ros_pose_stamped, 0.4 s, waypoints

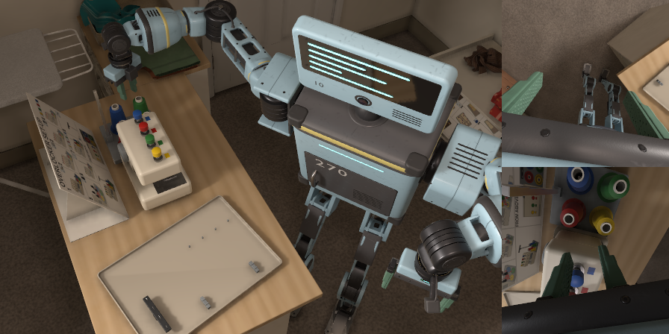R 110 -742 273, 1 0 -100, -99 11 -1, 35. L 388 254 406, 1 -1 -100, 7 -100 1, 110. Base. Camera 961 176 1430, -54 -30 -79, -50 87 1
right_pose: {position: {x: 0.1102, y: -0.7422, z: 0.2732}, orientation: {x: -0.668, y: 0.744, z: -0.003, w: 0.003}}
right_gripper: {position: 0.0352}
left_pose: {position: {x: 0.3883, y: 0.2544, z: 0.4058}, orientation: {x: 0.999, y: 0.034, z: 0.002, w: 0.005}}
left_gripper: {position: 0.1100}
base: {forward: 0.0000, left: 0.0000, turn_left: 0.000}

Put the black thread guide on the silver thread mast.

right_pose: {position: {x: 0.2341, y: -0.6550, z: 0.2732}, orientation: {x: -0.645, y: 0.764, z: -0.001, w: 0.005}}
left_pose: {position: {x: 0.3882, y: 0.2544, z: 0.4063}, orientation: {x: 0.999, y: 0.034, z: 0.003, w: 0.006}}
